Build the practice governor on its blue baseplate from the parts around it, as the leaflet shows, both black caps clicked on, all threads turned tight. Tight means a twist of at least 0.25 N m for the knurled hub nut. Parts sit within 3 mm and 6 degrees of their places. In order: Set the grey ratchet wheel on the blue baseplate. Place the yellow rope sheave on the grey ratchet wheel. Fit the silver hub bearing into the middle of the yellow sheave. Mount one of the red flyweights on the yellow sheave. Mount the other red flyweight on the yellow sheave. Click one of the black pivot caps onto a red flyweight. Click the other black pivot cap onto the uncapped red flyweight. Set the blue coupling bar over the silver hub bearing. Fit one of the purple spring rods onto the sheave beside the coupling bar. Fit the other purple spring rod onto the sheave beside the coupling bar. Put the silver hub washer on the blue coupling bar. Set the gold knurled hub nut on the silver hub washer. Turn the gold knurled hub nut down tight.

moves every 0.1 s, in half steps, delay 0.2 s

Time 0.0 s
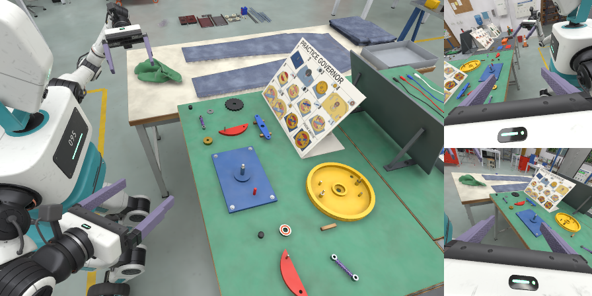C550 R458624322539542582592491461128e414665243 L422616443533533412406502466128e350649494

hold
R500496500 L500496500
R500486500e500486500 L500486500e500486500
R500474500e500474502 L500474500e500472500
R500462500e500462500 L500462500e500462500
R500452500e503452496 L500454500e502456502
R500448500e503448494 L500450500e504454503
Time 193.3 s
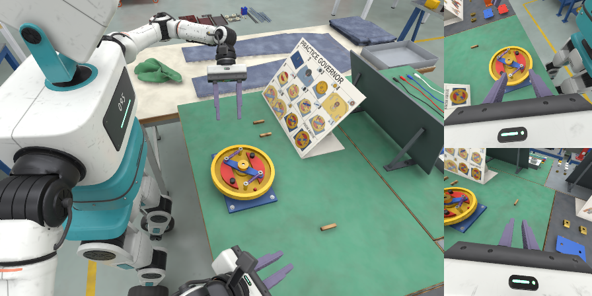C550 R538645289567560543555500416022e429631231 L507638402509569428401501488060e435599492

L491498521490486498500
L494498513494492499500
hold
hold
hold
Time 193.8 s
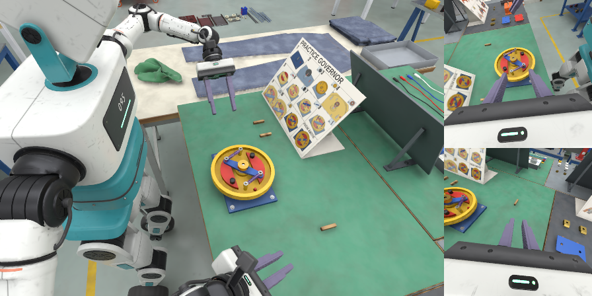C550 R538645289567560543555500416022e429631231 L504637408522562424404501473060e423594495

hold
hold
hold
hold
hold
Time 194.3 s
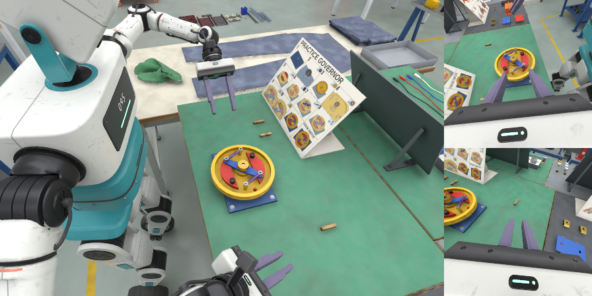C550 R538645289567560543555500416022e429631231 L504637408522562424404501473060e423594495

hold
hold
hold
hold
hold
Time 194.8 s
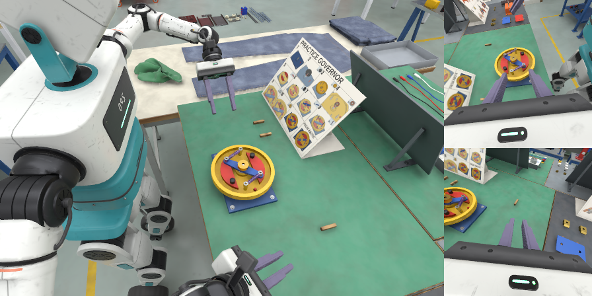C550 R538645289567560543555499416022e429631231 L504637408522562424404501473060e423594495

done
